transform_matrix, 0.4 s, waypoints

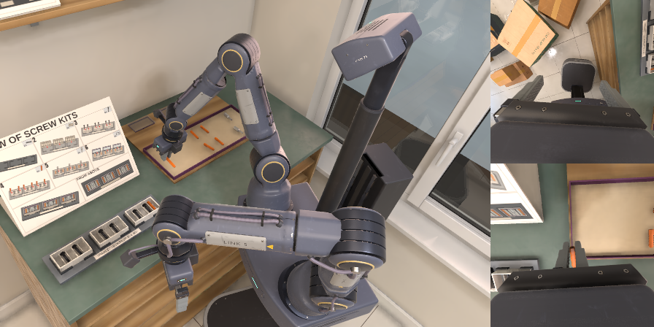R 316 -477 94, 11 -22 -97, -89 -46 0, 10. L 429 118 318, 0 0 -100, 0 -100 0, 110. Base. Camera 535 535 1135, -33 -62 -71, -93 34 13
right matrix: 0.450 -0.886 0.111 0.316 -0.859 -0.463 -0.218 -0.477 0.245 0.003 -0.969 0.094; gripper: 0.010
left matrix: 1.000 0.000 -0.001 0.429 0.000 -1.000 0.002 0.118 -0.001 -0.002 -1.000 0.318; gripper: 0.110
base: 0.000 0.000 0.000

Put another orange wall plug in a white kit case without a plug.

right matrix: 0.421 -0.892 0.163 0.446 -0.832 -0.451 -0.324 -0.404 0.362 0.001 -0.932 0.097; gripper: 0.008
left matrix: 1.000 0.000 -0.001 0.430 0.000 -1.000 0.000 0.118 -0.001 0.000 -1.000 0.318
base: 0.000 0.000 0.001
